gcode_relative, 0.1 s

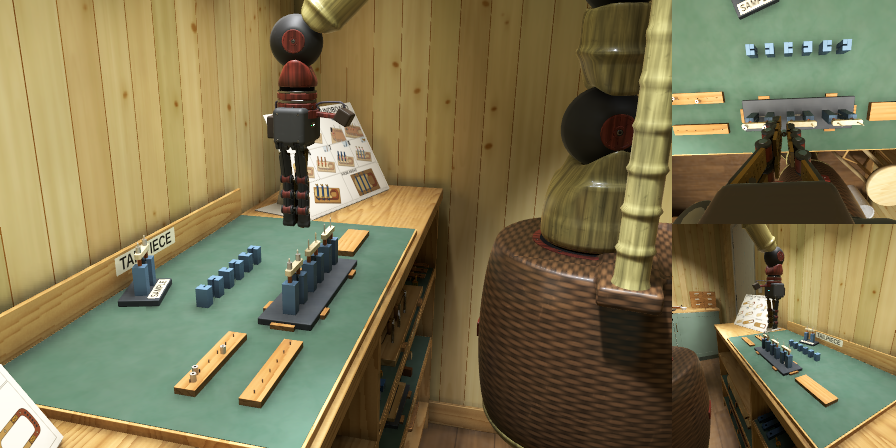R 482 189 169, 0 1 -100, 16 -99 -1, 7. Camera 16 1031 444, 41 -87 -29, -90 -43 0

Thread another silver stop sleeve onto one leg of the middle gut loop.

G91 G1 X0.8 Y-2.1 Z-4.3 A0.0 B0.0 C0.0 S0.4
